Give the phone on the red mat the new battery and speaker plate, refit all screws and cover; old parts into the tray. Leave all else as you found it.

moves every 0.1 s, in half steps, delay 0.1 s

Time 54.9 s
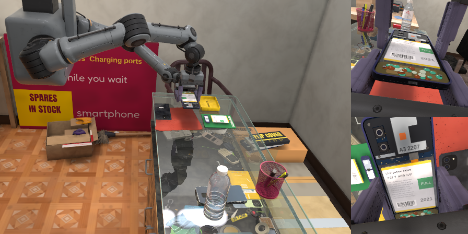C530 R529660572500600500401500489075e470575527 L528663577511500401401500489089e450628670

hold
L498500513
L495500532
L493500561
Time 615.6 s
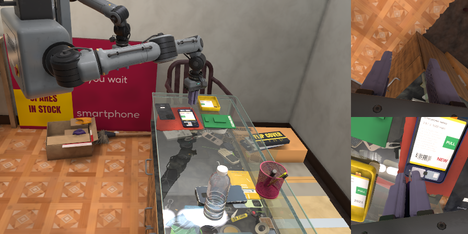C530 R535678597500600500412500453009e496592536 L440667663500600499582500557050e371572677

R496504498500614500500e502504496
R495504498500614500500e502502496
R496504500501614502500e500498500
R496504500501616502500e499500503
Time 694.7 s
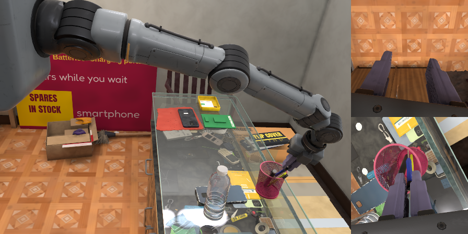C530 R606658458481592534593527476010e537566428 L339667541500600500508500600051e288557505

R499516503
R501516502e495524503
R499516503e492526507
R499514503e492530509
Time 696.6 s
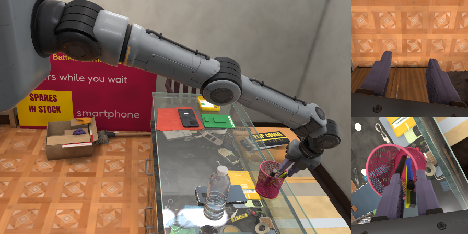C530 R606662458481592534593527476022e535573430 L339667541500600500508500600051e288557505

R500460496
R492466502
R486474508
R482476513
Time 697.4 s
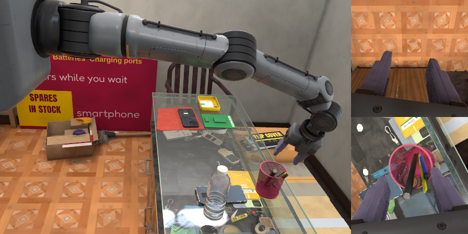C530 R602648460482592534593527476060e538556425 L339667541500600500508500600051e288557505

R458450531
R471464521
R486482512
hold
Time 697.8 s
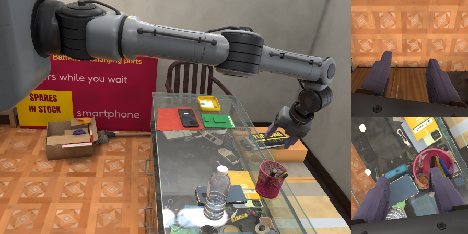C530 R594638466482592534593527476060e538552417 L339667541500600500508500600051e288557505

hold
R498500501
hold
hold
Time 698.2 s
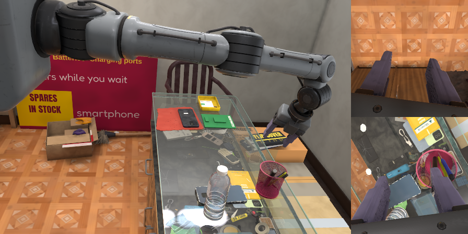C530 R593637467482592534593527476060e538552417 L339667541500600500508500600051e288557505

hold
hold
hold
hold
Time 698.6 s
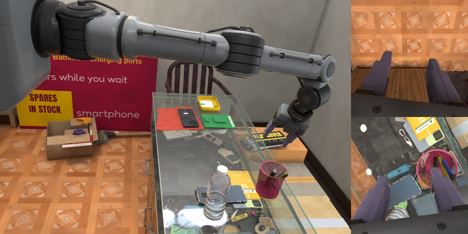C530 R593637467482592534593527476060e538552417 L339667541500600500508500600051e288557505

hold
hold
hold
hold
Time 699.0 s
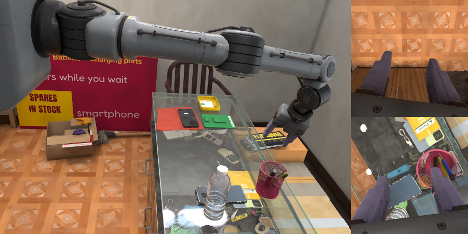C530 R593637467482592534593527476060e538552417 L339667541500600500508500600051e288557505

done
